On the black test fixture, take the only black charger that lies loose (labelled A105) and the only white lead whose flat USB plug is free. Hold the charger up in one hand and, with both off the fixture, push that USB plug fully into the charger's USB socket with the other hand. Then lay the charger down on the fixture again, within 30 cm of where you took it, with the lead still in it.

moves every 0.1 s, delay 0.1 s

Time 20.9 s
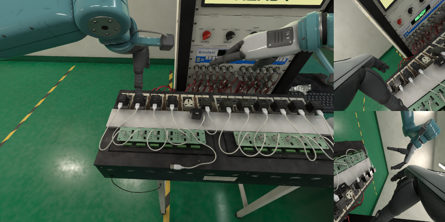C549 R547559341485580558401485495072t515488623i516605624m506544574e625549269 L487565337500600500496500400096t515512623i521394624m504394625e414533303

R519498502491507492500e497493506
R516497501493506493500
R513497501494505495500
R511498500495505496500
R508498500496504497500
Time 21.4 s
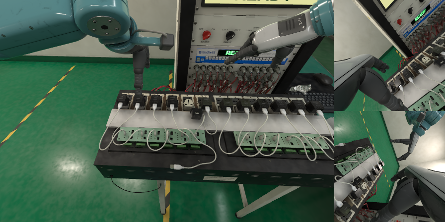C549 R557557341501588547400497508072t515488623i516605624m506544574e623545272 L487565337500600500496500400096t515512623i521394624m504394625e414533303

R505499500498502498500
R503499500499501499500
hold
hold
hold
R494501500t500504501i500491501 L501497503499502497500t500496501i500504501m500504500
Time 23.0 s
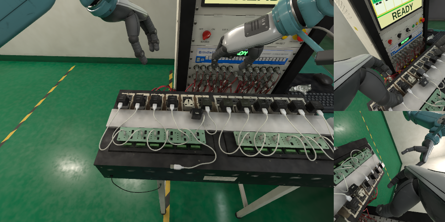C549 R541559341505590544401500511030t515515624i516575625m506544574e615544282 L492553349535592483467495406055t515487625i521418626m504415625e409539300

R482501500t499495500i499509501m500500502 L504487515497509487500t500486498i500509499m500504499
R485501500 L504489513497508489500t500499500i500501500m500502500
R488502500m500500501 L503491511497506490500
R489502500 L503493508498505492500
R491501500 L502495507499504495500
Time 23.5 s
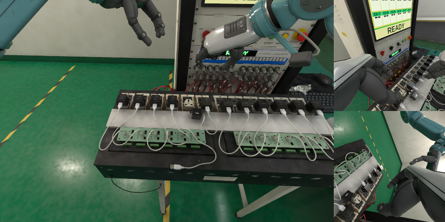C549 R532560341505590544401500511030t515516624i515578625m506544574e609544286 L495547356551581471452499412048t515483624i521421625m504420625e414542302

L502497504499502497500
R499500500 L501499501t500501500
hold
hold
hold
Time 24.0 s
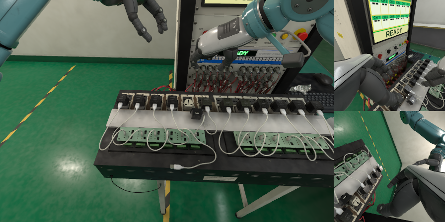C549 R530560341505590544401500511031t515515624i515578625m506544574e608544287 L495545358554578468449500414052t515487624i521420626m504420625e416542303

R500504501e499506501 L500504500e501504501
R500510501e498516503 L500510501e502514503
R500516501e498524505 L500517501e504525505
R500522501e498529506 L500522502e504531506
R500526501e499531505 L500526501e503533506
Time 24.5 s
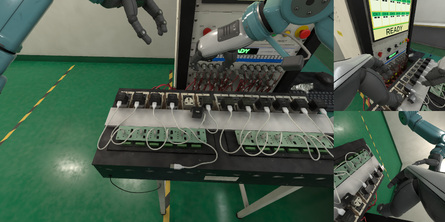C549 R530561340505590544401500511031t515515624i515578625m506544574e607546287 L495546356554578468449500414052t515487624i521420626m504420625e416544303

R500525500e500530505 L500526500e501531505
R500523500e500527505 L500523500e501528505
R500519501e500523506 L500519501e501524506
R500519501e500523506 L501519500499500500500e501524506
R500519500e500523507 L500519500e501524506
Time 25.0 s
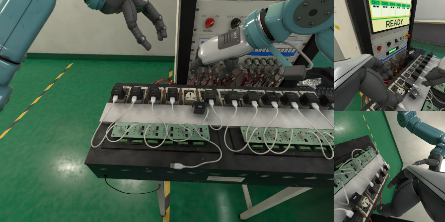C549 R529562336505590544401500511031t515515624i515578625m506544574e607550285 L495548353554578468449500414052t515487624i521420626m504420625e417549301

R500521500499500500500e500524507 L500520500e500526506
R500521500e500525507 L500521500e500527506
R500521500e500525507 L500521500e500527506
R500520500e500525507 L500521500e500526506
R500520500e500524507 L500520500e500525507
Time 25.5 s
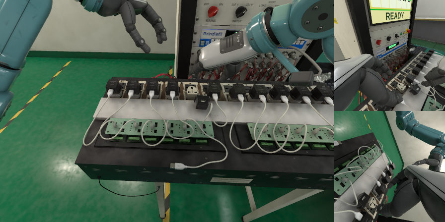C549 R529562331504590544401500511031t515515624i515578625m506544574e607552284 L495547348554578467449499414052t515487624i521420626m504420625e416552299

R500520500e500524507 L499520500e500525507
R500519500e501523507 L500519499e500525507
R500519499e500523508 L500519499e500525507
R500518499e500523508 L500518499e501525508
R500514499501500500500e499521509 L500514499501500500500e502523509
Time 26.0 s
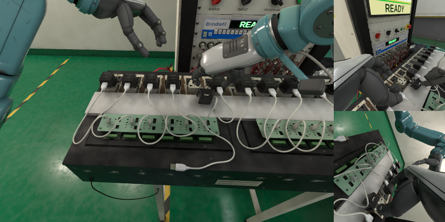C549 R529561326505590543401500511031t515515624i515578625m506544574e607553282 L495547342554578467449499414052t515487624i521420626m504420625e416554297

R500508499e499515508 L500507499e502516507
R500502499 L500501498e502506504
hold
R500500499
hold
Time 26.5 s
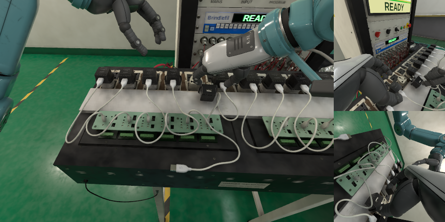C549 R529558322505589545401500511031t515515624i515578625m506544574e606554283 L494543339554578468449500414052t515487624i521420626m504420625e416556297

hold
hold
Re508488497
Re514477494
Re514474493
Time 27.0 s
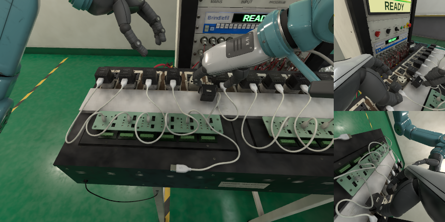C549 R529559322505590544401500511031t515515624i515578625m506544574e608552282 L494544339554578468449500414052t515487624i521420626m504420625e416556297

Re512475493
Re511475493
Re508480494
hold
hold
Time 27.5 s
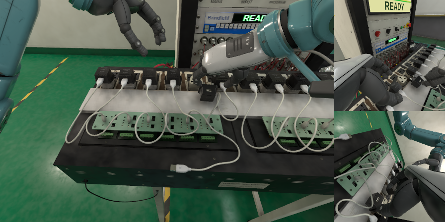C549 R529559322505589544401500511031t515515624i515578625m506544574e614539278 L494544339554578468449500414052t515487624i521420626m504420625e416556297

hold
hold
R500508508500501500500t500502500i500499500
R500517515499501500500t500504500i500497500
R500523515499501500500t501509499i501491499m500500498
R500524510t500503500i500497500m500500499
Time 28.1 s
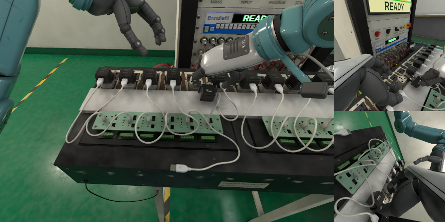C549 R529562326505590544401500512029t515516624i515577625m506543574e613541279 L494544339554578468449500414052t515487624i521420626m504420625e416556297

R500521505t500499500i500501500m500500501
R501516502t500496501m500500501
R500509501t500496501
R500503500
hold
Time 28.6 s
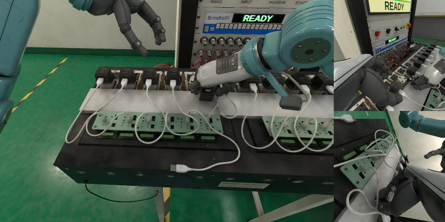C549 R529571329505590543401500513027t515518624i515576625m506543574e613546278 L494544339554578468449500414052t515487624i521420626m504420625e416556297

Rt501503500i500498500
Rt501506500i500495500
Rt501506500
Rt501506500i500495500
Rt500501500i500498500
